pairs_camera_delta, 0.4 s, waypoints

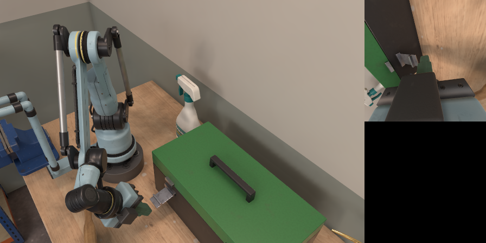R -97 227 782, 50 33 80, -63 77 7, 0. Camera 771, 0 -74 -67

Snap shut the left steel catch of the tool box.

position x=+13 y=-13 z=+2 grip=+1
